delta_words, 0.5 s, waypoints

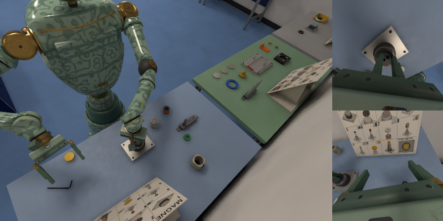R -301 686 181, 61 57 -56, -67 0 -74, 110. L -69 776 344, 1 100 2, -98 0 20, 22. Base. Camera 855, 9 82 56, 99 -10 0

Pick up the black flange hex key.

R left 12 down 29 near 10 tipaway 27 cw 22 tipright 7 L right 30 up 40 away 19 tipnear 6 ccw 5 tipright 3 open 21 B500500500
